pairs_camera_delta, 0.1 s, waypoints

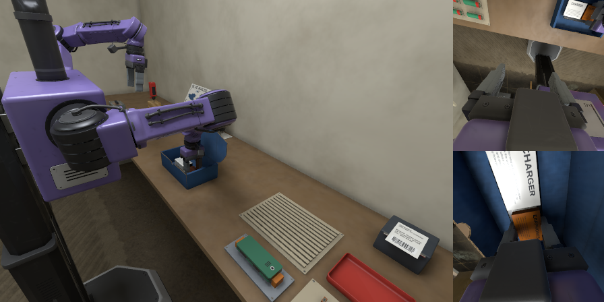R -150 90 973, -5 88 46, 77 -26 58, 49. L -388 -275 918, -16 91 38, 62 39 -68, 94. Base. Camera 563, 5 -89 -46

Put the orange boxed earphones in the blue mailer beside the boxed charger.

R: position x=+0 y=+0 z=+0 rotation rx=+0.0 ry=+0.3 rz=+0.3 grip=+15 | L: position x=-1 y=-1 z=-1 rotation rx=+0.2 ry=+0.2 rz=-0.4 | base forward=-1 left=+0 turn_left=+0.0
